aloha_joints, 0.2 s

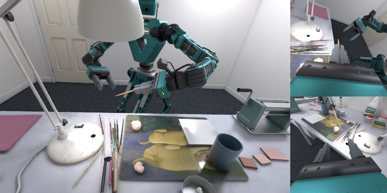R joints 56 5 -65 69 -87 38 -61, 521 186 119, 14 91 -39, 97 -5 23, 60. L joints 39 65 -31 69 -48 78 -63, 508 374 169, 32 -84 -43, -84 -47 29, 5. Torso joints 130. Camera 845 673 394, -69 -54 -49, -65 76 8
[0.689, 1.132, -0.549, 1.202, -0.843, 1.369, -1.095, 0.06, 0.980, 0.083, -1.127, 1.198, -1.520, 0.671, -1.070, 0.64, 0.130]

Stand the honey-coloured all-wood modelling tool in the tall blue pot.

[0.634, 1.222, -0.535, 1.273, -0.829, 1.257, -0.975, 0.00, 0.984, 0.106, -1.135, 1.224, -1.535, 0.668, -1.030, 0.64, 0.130]
